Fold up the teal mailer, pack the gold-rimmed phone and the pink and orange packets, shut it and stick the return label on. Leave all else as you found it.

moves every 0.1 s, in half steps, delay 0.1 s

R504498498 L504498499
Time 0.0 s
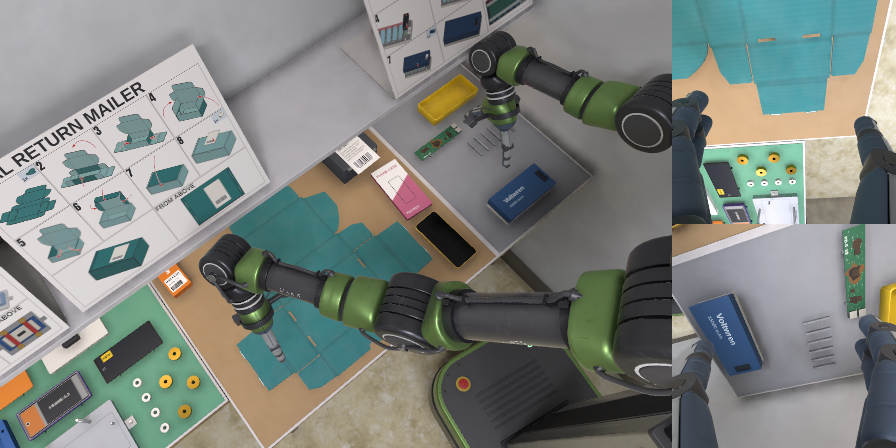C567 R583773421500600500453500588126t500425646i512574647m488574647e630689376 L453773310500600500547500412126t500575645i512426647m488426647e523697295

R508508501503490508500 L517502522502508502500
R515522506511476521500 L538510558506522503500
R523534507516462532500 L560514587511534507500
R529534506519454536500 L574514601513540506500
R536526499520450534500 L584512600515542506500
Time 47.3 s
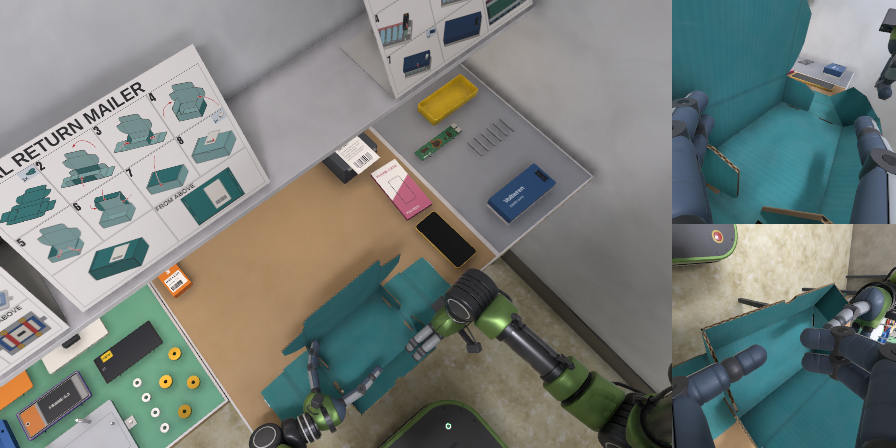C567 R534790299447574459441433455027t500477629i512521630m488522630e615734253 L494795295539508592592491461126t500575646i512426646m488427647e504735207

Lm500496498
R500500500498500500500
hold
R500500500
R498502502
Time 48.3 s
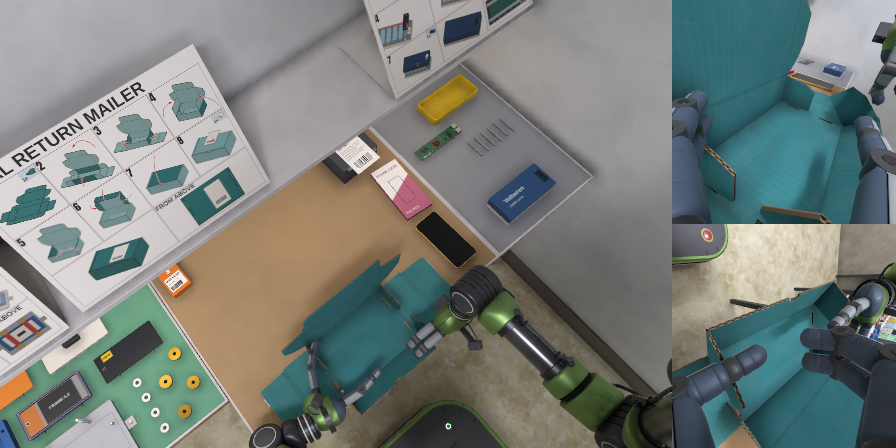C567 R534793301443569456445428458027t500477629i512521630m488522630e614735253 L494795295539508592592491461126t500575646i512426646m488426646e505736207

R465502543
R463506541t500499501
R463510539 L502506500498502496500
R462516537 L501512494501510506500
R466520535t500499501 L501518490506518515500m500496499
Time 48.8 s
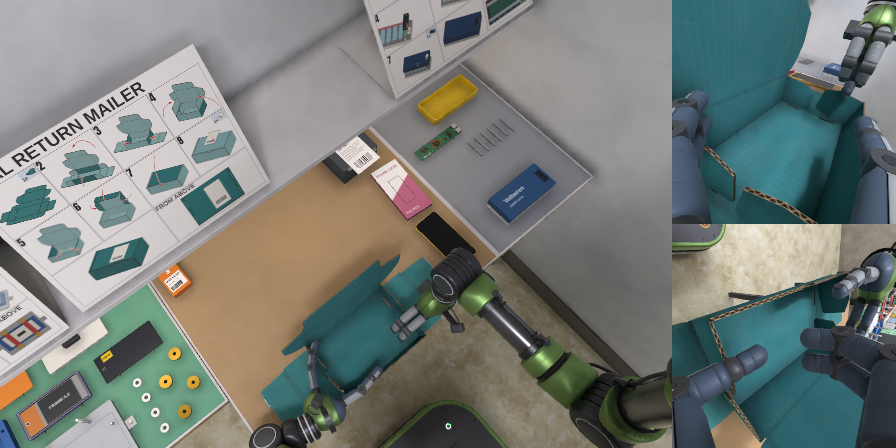C567 R526794310443570456445428458026t500478629i512521630m488522630e606736262 L494795295540508591592492461126t500575646i512426646m488426646e505736207

R477516523 L501522490513520525500
R487508512 L501522494517518526500
Rt500497502 L506518499512512519500m500499499
R498500502 L507510505503506508500
R500480512 L507510507490500497500m500501500
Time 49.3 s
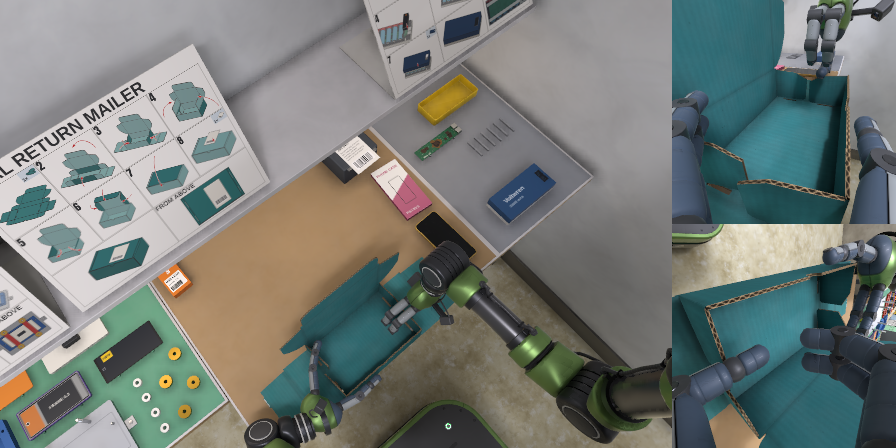C567 R522796314443570457444429458025t500479629i512521630m488522630e601736267 L495798293548507587587512451126t500575646i512426646m488423646e501735211

R502460528498504502500t500497502 L505514505481496492500
R509448557499510504500t500498501 L502516504481496492500
R517450583499514504500t500500499 Lm500501500
R519456602499518504500t500501499 Lm500501500
R516462609497518504500 Lm500501500
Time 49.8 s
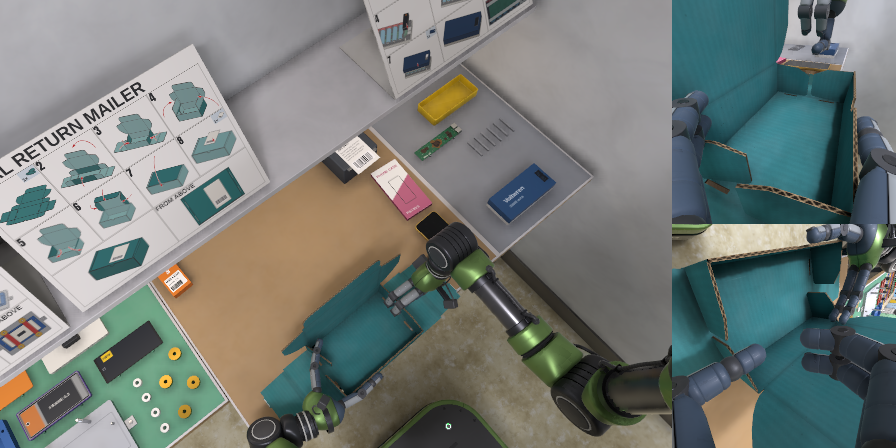C567 R524788324439568460444427461028t500477630i512521630m488522630e599736270 L495799294546513588588510453126t500575645i512426646m488425646e503735209

R498472607498518502500
R486484591498516502500 Lt500499500
R514504543498512502500 L502514500m500499500
R557524491499510504500
R595540455499510504500
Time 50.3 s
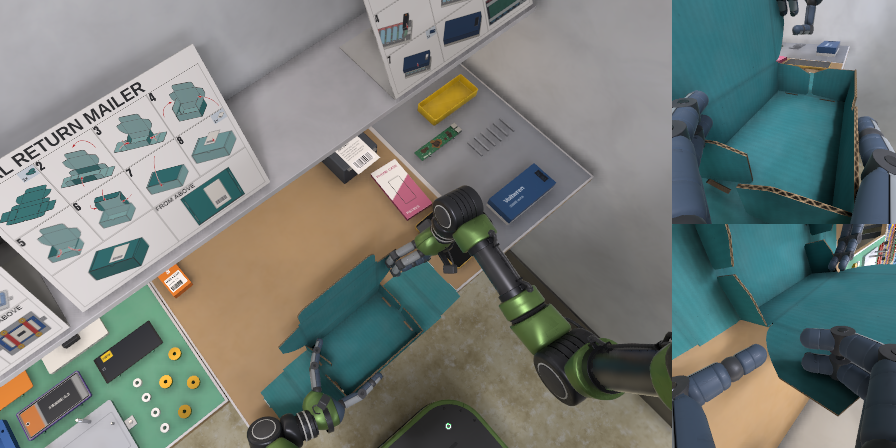C567 R524784342434566465442425469027t500477630i512521630m488522630e593735281 L495799294546514588588511453126t500575645i512426646m488426646e504735208

R610550445499510504500
R610558449498510502500 Lt500499501
R609564454498508500500 Lm500500501
R605568458500508500500 Lm500501501
R600566461500508498500
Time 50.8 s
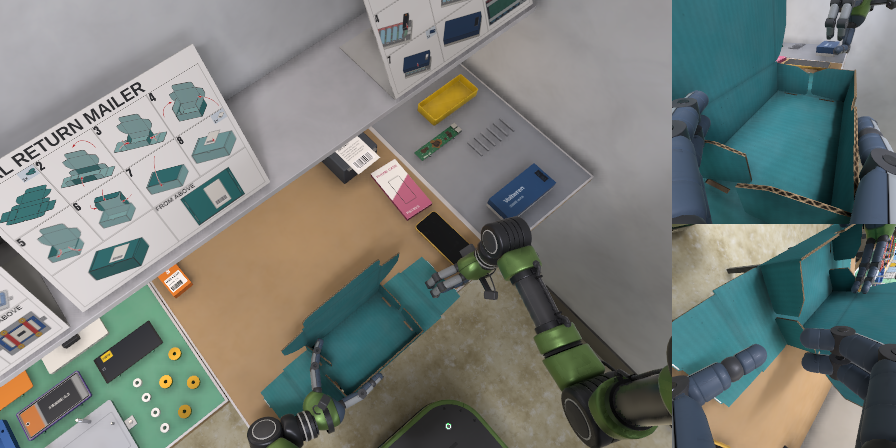C567 R547794332429564469442423474027t500477630i512521630m488522630e602736264 L495799294546514588587511453126t500575645i512426646m488424646e503735209

R569548473 Lm500502501
R534526485500504498500 Lm500502501
hold
Lt500499500m500503501
hold
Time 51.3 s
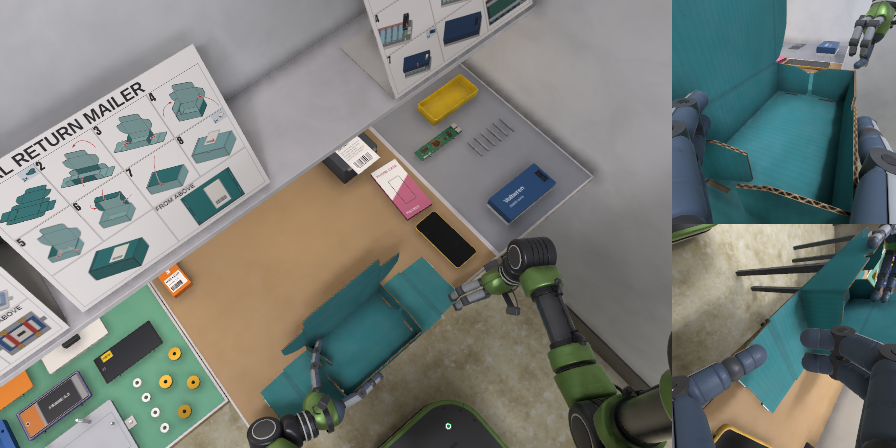C567 R560803327428564472441423477027t500477630i512521630m488522630e603736256 L495799294546514588587511453126t500575646i512426646m488425647e503735209

R500504502
R513526506500504500500
R526554511500506500500 Lm500502500
R519578508500506500500
R501586506
R469564512 Lt500499501
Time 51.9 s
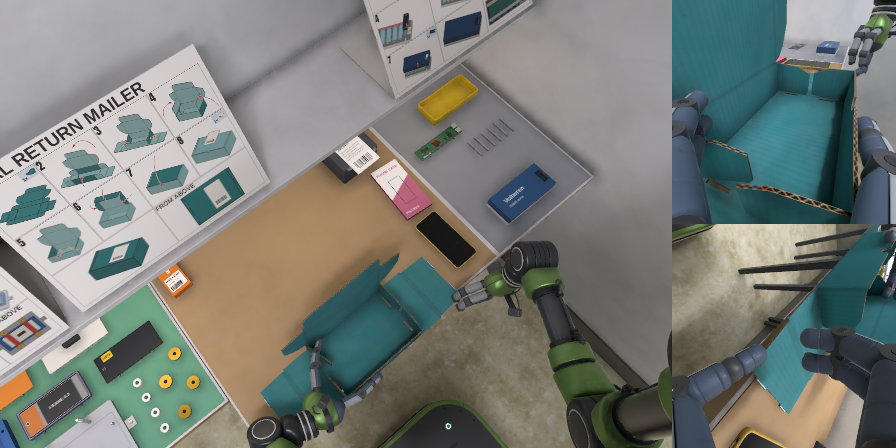C567 R563810328427564474440423478027t500477630i512521630m488522630e602736257 L495799294546514588587511453126t500575645i512426646m488426646e503735209

R446532519
R447482523502498498500
R462446519500492498500
R471422512500488500500 Lm500501501
R472416506500484500500
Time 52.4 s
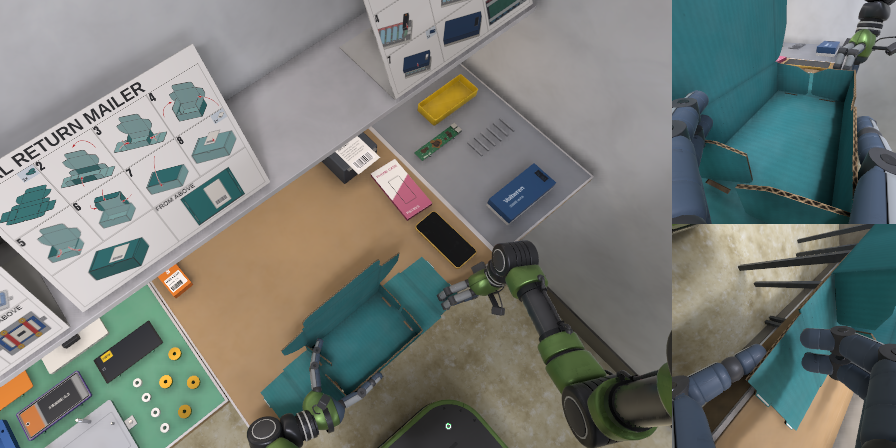C567 R556815331428564473440423477027t500477630i512521630m488522630e602736263 L495799294546514588587511453126t500575646i512426646m488426646e503735209

R466418498500482500500t500501499 Lt500499500
R459420495500480500500
R452426488500480500500 Lm500504502
R445430483498480502500t500502499
R438438476498482502500
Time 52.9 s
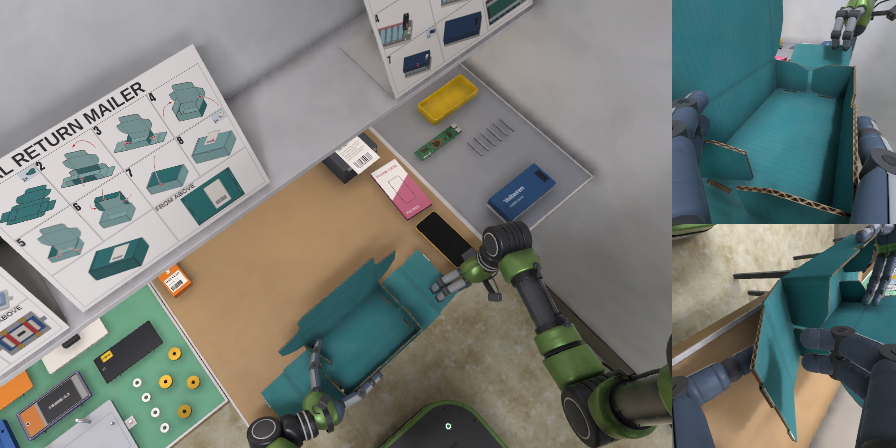C567 R550799331432565466442424470027t500477630i512521630m488522630e602736264 L495799294546514588588511453126t500575646i512426646m488424646e503735209

R434444472498482500500 Lm500504502
R429454469500482500500
R429464469500482500500
R449478476 Lm500505502
R472490487498492500500
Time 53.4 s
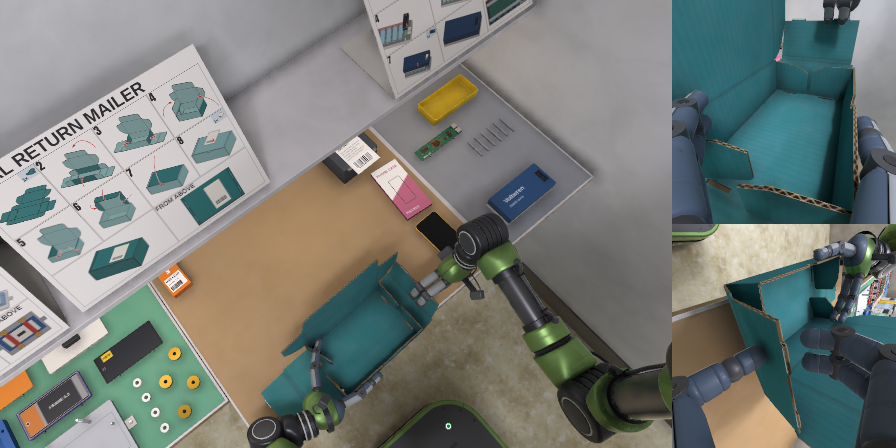C567 R535786325438565456448424462027t500478629i512521630m488522630e601736267 L495799294546514588588511453126t500575646i512426646m488425647e504735209

Lm500504501
L502514498493502489500m500504501
Rt500502500
Lt500500499
R496500499500500502500 Lt500501500
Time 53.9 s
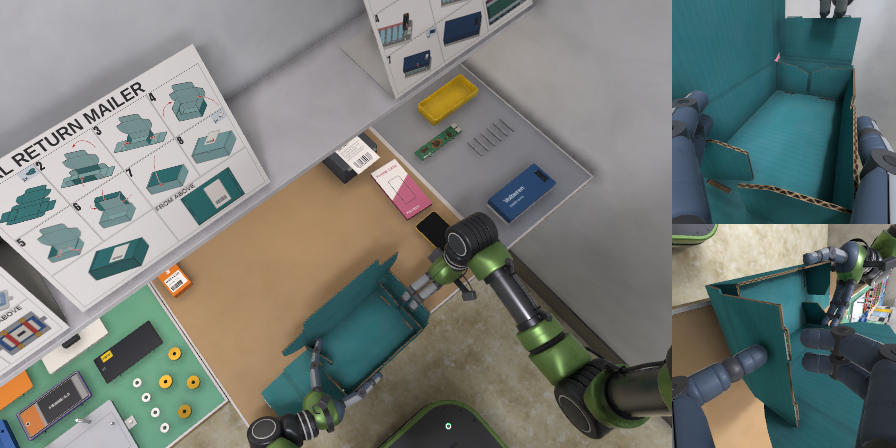C567 R532785323439564453449423461026t500478629i512521630m488522630e600736268 L495799294546514588588511453126t500575646i512426646m488427647e504735208

R475500491495496507500t500501500 Lm500503501
R454502484491492511500
R437512482489490511500 Lt500499500
R438524486t500500501 Lm500503501
R459536497504498498500 Lt500499500
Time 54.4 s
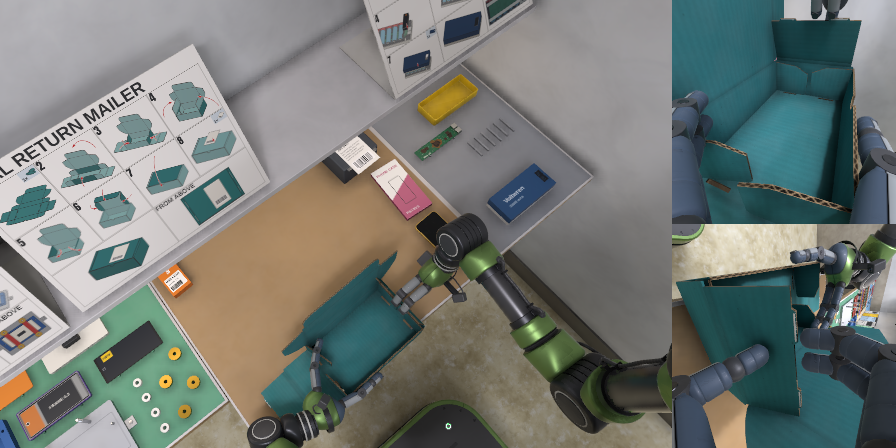C567 R525785321438559448455419462025t500479629i512521630m488522630e599736270 L495799294546514588588511453126t500576645i512426646m488426646e504735208

R487540508514500484500t500499501
R508542517523500475500t500497501 Lm500502501
R519542520526500468500t500496502
R518538518528500466500t500495502
R514534512530502464500t500492502i500503500m500502500
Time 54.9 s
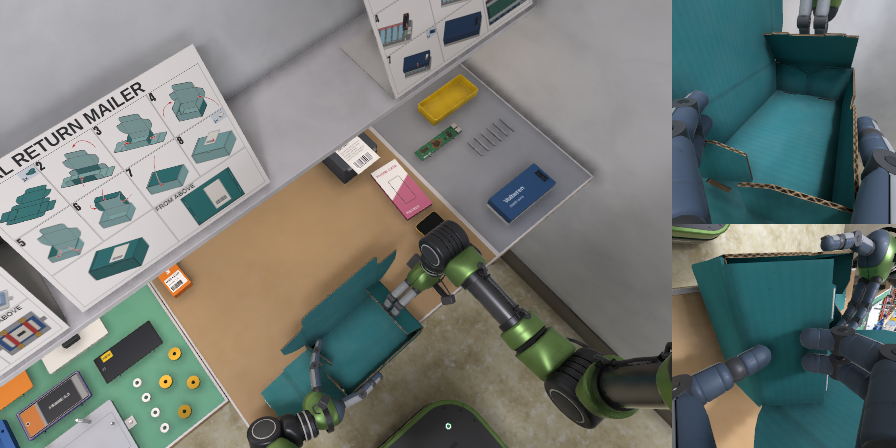C567 R524793323447572455445431453024t500480629i512521630m488522630e597736273 L495799294546514588588511453126t500575645i512426646m488426646e504735208

R505536505530502464500t500490502i500506501m500505501 Lt500499501
R500540500530500464500t500495500i500506501m500506501
R498542498530500464500t500499499i500505501m500505501 L500512500497504490500m500503502
R498538498532500464500 L500510500499506492500
R496536499534502467500 L498508498501508494500
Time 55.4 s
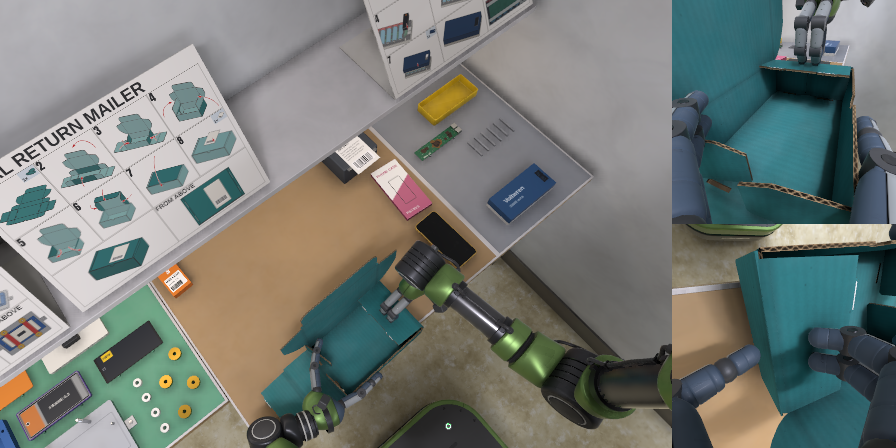C567 R525801324468591473431458441038t500472630i512528630m488528630e595736272 L495799294546514588587511452126t500575646i512426646m488425647e503735208

R494534497537502473500i500500501 L498506498503508496500
R492534497541502487500m500500501 L498504498504508498500
R490532499542502499500i500499501m500499501 L498502498504508498500
R492538503539502507500i500498501m500498500 L498500498506508499500
R495544507532502510500t500503500i500500501m500496499 L498498498506508501500m500501500
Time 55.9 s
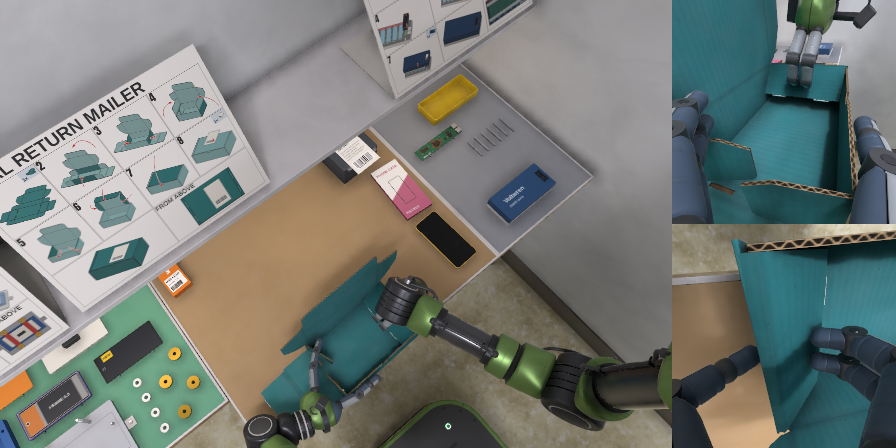C567 R524807325480598497426483435039t500473629i512529631m488528631e594736271 L495799294550511586585514449126t500575646i512426646m488427647e501735210

R499536506521500509500t500505500i500500499m500494499 L498498500
R503520506511500509500t500499500 L500498500502504500500t500500499
R507504505503500508500t500502499i500497499m500498500 L500498500
R509498505501500508500t500510494i500491497m500494497 Lm500500499
R510498503499498508500t500518490i500485495m500488494 Lm500499499
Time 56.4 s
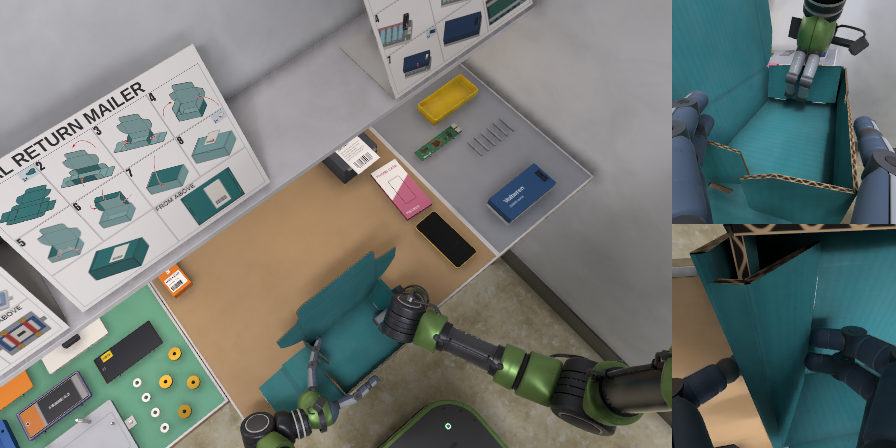C567 R523813327474596511426488434034t500475629i512528630m488524631e598736269 L494799294552509585583516447126t500575645i512426646m488427647e499734212

R506496503499498508500t500518489i500485494m500486493
R504496503499498508500t500514493i500487495m500487495
R502496502499498508500t500509498i500490497m500489497
R504498499499498506500t500507500i500492499m500491499 Lt500500501m500501501
R504498499499498506500t500508500i500492499m500490498 L502500500
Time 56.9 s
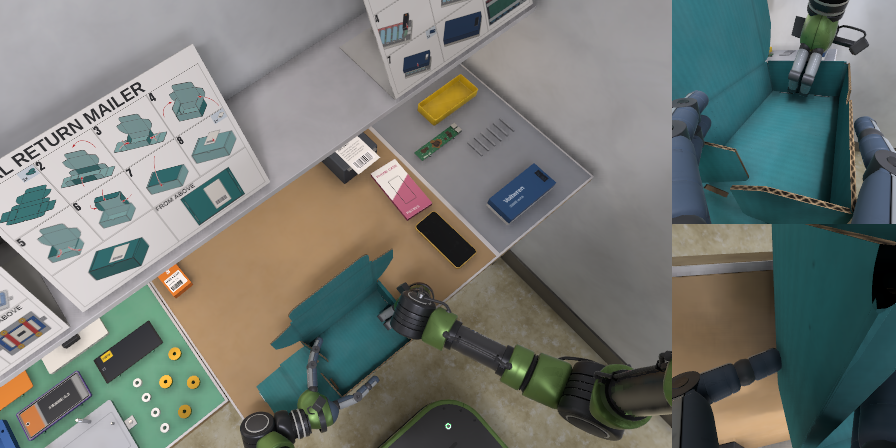C567 R524813327469594510428483433004t500491621i512513625m488512626e601736267 L494799294553509585583516447126t500575645i512426646m488425646e499734212

R502498500499498508500t500509497i500491497m500489496 Lt500500501
R502498502499498508500t500511495i500489495m500488494 Lm500503501
Ri500488494m500487493
Rt500511495m500486493 Lm500503501
R502500498m500486492 Lm500502501
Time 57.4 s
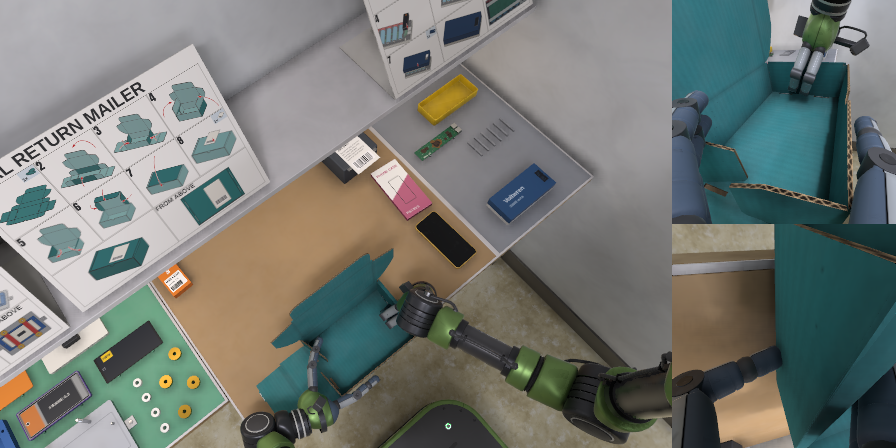C567 R524812328464593509430479432003t500491625i512512629m488511629e603736266 L494799294552509585583516447126t500575646i512426646m488426646e499734212

hold
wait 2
Lt500499499m500502501
R503498496t500512494i500487492m500486491
hold
Lt500501500
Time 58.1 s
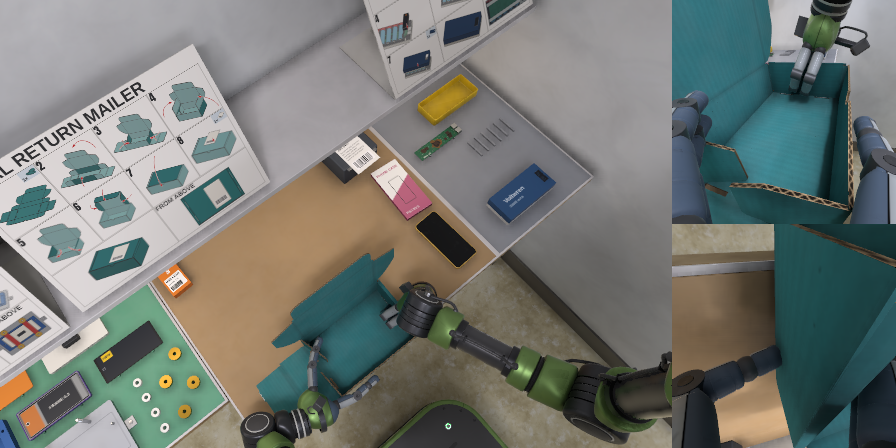C567 R524813328464593509430479432003t500491626i512512629m488511630e603736266 L494799294552509585583516447126t500575646i512426646m488426646e499734212

R504498498 Lm500502501
hold
hold
R502498500498498502500
R502500500496494513500t500508496i500489493m500488492
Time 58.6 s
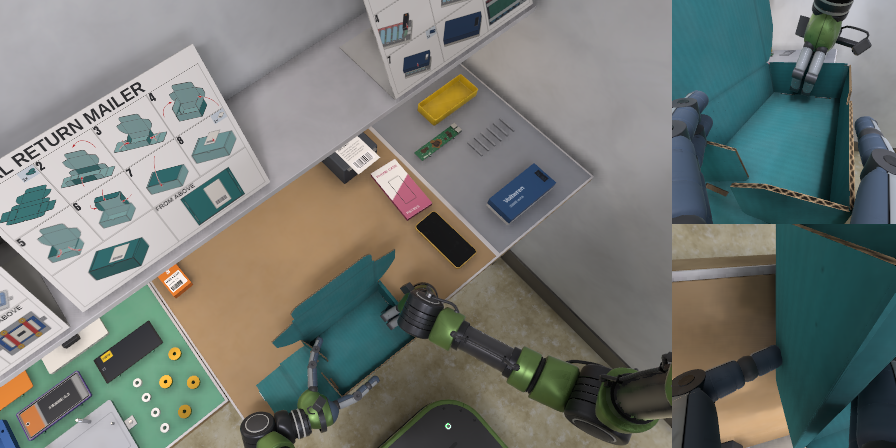C567 R525812327464593509430479432003t500491626i512512629m488511630e604736265 L494799294553509585583516447126t500576645i512426646m488426647e499734212

R502500500493490525500t500505499i500491495m500490494
R502500500492486535500t500504500i500492495m500492495
R502500500493486539500t500503500i500493495
R504504498493486539500t500502501i500493495
R502506500493486537500t500502501i500493495 Lt500499501
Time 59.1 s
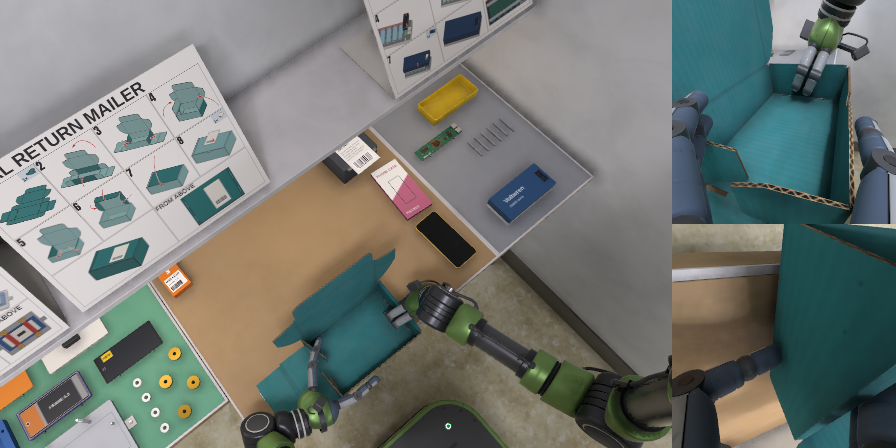C567 R524813327446584501441463428005t500490627i512513631m488512631e608736262 L494799294552509585583516447126t500576645i512426646m488426647e499734212

R502510500495490527500i500494495m500492494 L504500501500494500500
R502514500t500504499m500493494 L506500503500488498500
R504522498i500494496 L509502505500484498500m500501500
R504526498499496506500t500504499 L509502507498484496500
R504526498t500506497i500495499m500495497 L509502507498488496500
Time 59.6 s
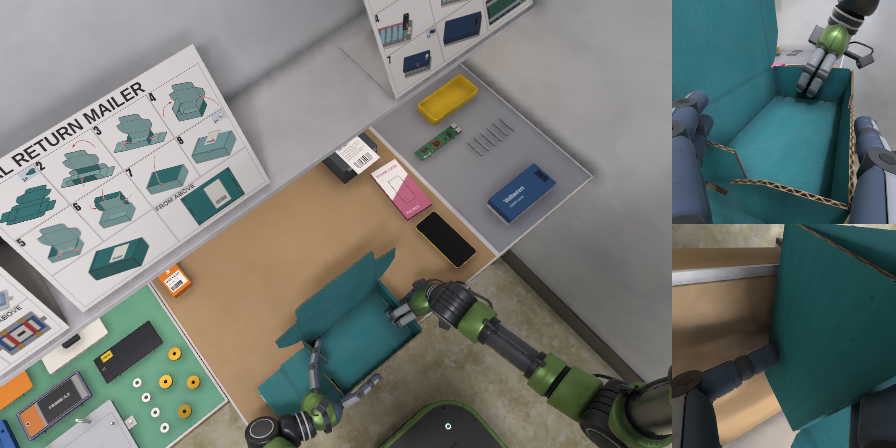C567 R524813327436577497448454428008t500488629i512515629m488512631e609736259 L495799294547509588586516452126t500575646i512426646m488427647e502735210

Lm500501500
Rm500495497 Lt500500499
R503524496
Lm500501501
Rt500504499i500495499m500496498 L500498502
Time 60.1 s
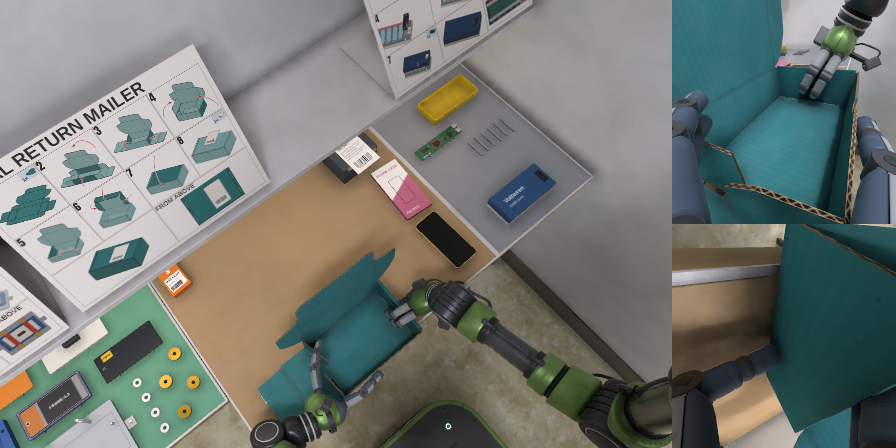C567 R524814327436577497448454428008t500489627i512516630m488512631e609736260 L496799294543509590588516456126t500575645i512426646m488426646e504735208

R503520496501496506500t500501499i500498499m500499499 L500482500
R503516496503496506500t500499500i500501500m500501500 L497462494500500500500t500495500i500505500m500506500
R503512496504498503500t500497500i500501500m500502500 L494450487501502508500t500487500i500512500m500512500
R503508496506498503500t500496501i500502500m500503500 L489450481503504520500t500487500i500512500m500511499
R503504496508500503500t500495501i500502500m500504500 L487462475502508530500t500503500i500511500m500511500
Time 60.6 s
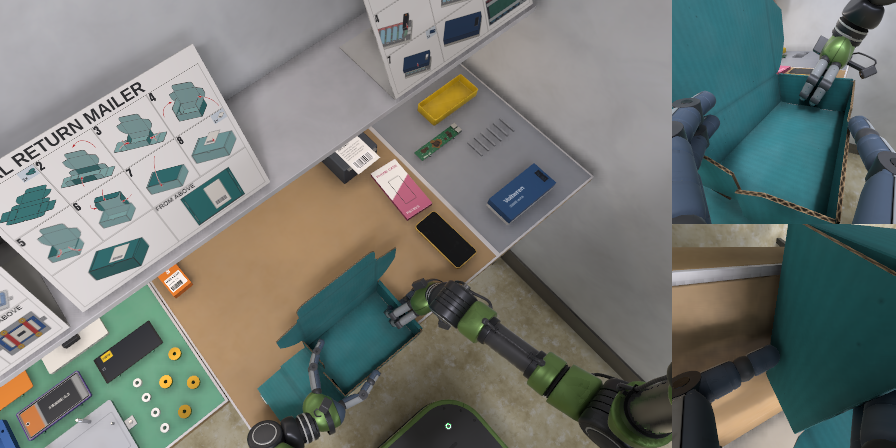C567 R524814327436577497448455427013t500487627i512520630m488515632e609736259 L495793293544510589588518455114t500566646i512435647m488435647e508736205

R505502495508502501500t500487501i500511500m500513499 L485474474503510536500i500511500m500511500
R505498495508502501500t500484501i500516504m500516499 L485484474503510538500i500512500m500512500
R503496496510504499500t500487501i500517505m500512499 L486488474505510540500i500511500m500511500
R501494496514506496500t500492501i500513504 L486490474505510540500i500512497m500511497
R499494496519510489500t500494502i500501500 L486490474503512540500i500512492m500512492
